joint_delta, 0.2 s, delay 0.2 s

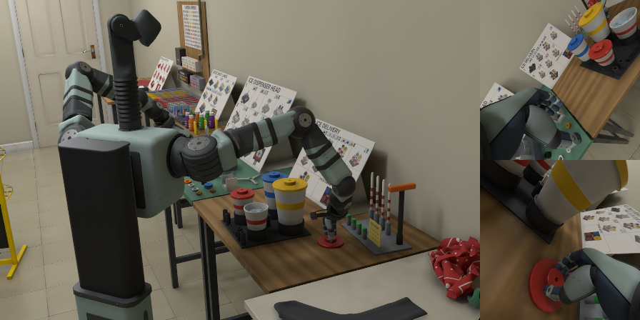R joints 111 37 -35 87 -56 -2 -61, 436 -451 24, 1 0 -100, 87 50 1, 30, tips 13 19 104, 18 61 105, 3 63 106, -10 58 102. L joints 139 31 28 105 12 -16 -62, 534 140 228, 2 1 -100, -64 77 -1, 54, tips 13 -6 104, 18 -72 106, 3 -73 105, -10 -73 102. Torso joints 752. Base. Camera -1095 -905 813, 85 42 -31, 43 -90 -5

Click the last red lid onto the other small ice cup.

R582444419636449483399485t501522493i500490498m501487496r500499500 L500501500501500500500500t500500500i500500500m500500500r500501500 B500500500
